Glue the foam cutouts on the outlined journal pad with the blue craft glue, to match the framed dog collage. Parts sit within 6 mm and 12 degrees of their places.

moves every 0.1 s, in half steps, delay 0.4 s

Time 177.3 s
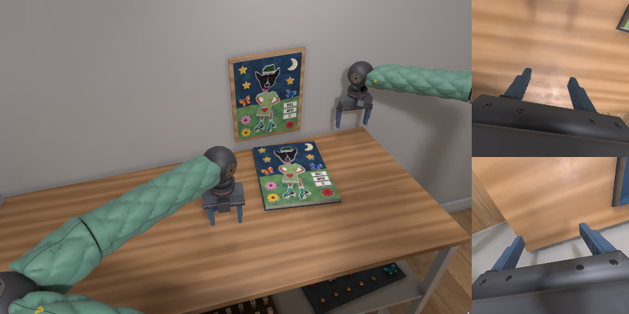C539 R600690527500600500400500491098e693622442 L479686408500600500600500508066e403614307

hold
hold
hold
hold
hold
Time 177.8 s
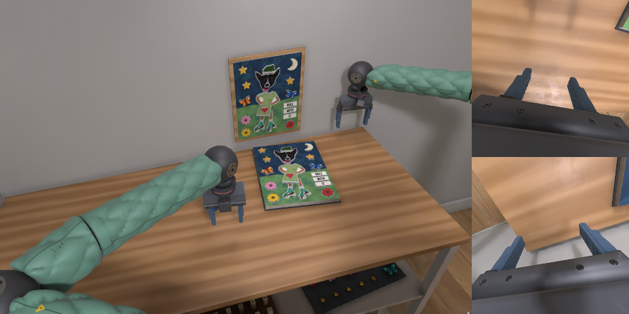C539 R600690528500600500400500491098e693622442 L479685408500600500600500508066e404614308

hold
hold
hold
hold
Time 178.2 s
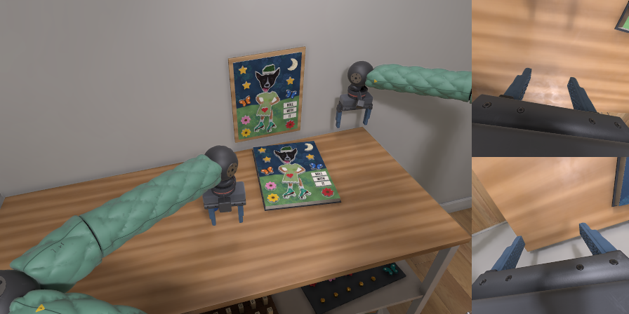C539 R600690527500600500400500491098e693622442 L479685408500600500600500508066e404614308

hold
hold
hold
hold
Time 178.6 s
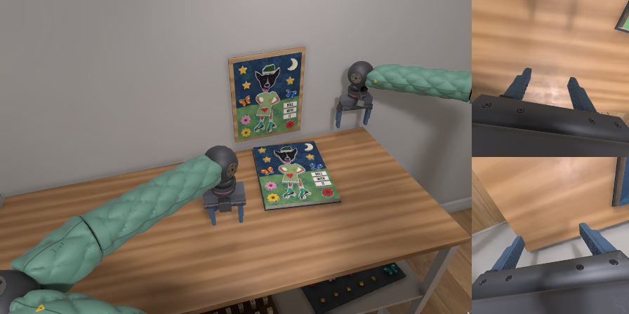C539 R600690527500600500400500491098e693622442 L479685408500600500600500508066e404614308

done
